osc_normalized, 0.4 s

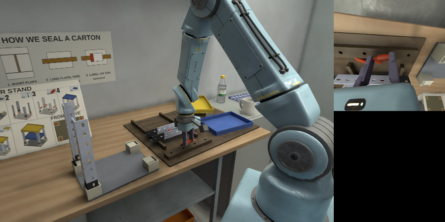R 421 -139 63, -6 5 -100, 9 100 4, 35. Base. Camera 90 480 480, 52 -77 -38, -83 -56 -1

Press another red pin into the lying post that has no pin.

[-0.035, -0.295, 0.052, 0.070, 0.019, 0.447, 1.00, 0.000, 0.000, 0.000]
